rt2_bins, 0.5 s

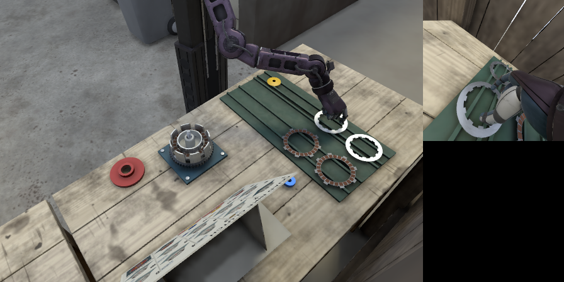R 600 -136 45, 2 15 -99, 98 -22 -1, 33, tips 12 7 105, 18 71 105, 5 34 54, -8 32 50, -18 32 46. Base. Camera 747 -906 792, -43 46 -78, 77 63 -5

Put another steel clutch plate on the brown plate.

0 127 129 110 128 128 128 152 128 128 128 128 128 128 128 128 128 128 128 128 128 128 128 128 128 128
